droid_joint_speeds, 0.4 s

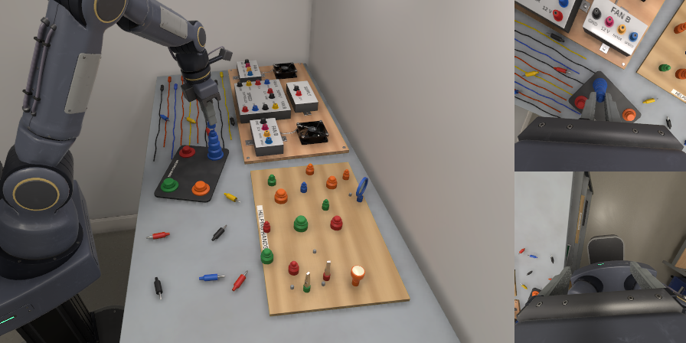R joints -61 23 -9 87 -9 87 55, 303 54 324, 0 0 -100, 0 -100 0, 110. L joints 84 10 -43 100 29 51 -44, -123 590 136, -1 14 -99, 100 8 0, 15. Torso joints 533. Base. Camera 711 337 671, -70 32 -64, 44 90 -3

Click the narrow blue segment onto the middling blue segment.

[0.00, 0.00, 0.00, 0.00, 0.00, 0.00, 0.00, 0.00, 0.03, 0.07, 0.03, 0.04, 0.09, -0.08, -0.08, 1.00, 0.000, 0.000, 0.000, 0.000]
